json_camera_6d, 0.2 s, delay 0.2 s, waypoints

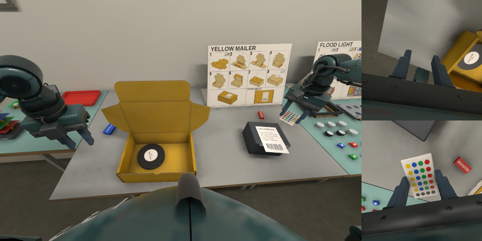R 451 -16 537, 2 71 71, -63 -54 56, 49. L -295 65 387, -1 69 73, 96 -20 19, 40. Base. Head 3 46. Camera 1263, 0 -70 -72
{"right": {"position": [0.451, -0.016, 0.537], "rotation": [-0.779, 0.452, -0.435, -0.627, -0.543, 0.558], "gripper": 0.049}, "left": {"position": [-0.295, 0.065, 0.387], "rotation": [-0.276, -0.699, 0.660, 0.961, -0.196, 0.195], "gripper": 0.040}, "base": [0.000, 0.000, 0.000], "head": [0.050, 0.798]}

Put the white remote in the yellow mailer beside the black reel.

{"right": {"position": [0.361, -0.001, 0.481], "rotation": [-0.646, 0.549, -0.530, -0.763, -0.445, 0.469], "gripper": 0.037}, "left": {"position": [-0.295, 0.065, 0.386], "rotation": [-0.269, -0.700, 0.662, 0.963, -0.189, 0.193], "gripper": 0.040}, "base": [0.000, 0.000, 0.000], "head": [0.049, 0.798]}
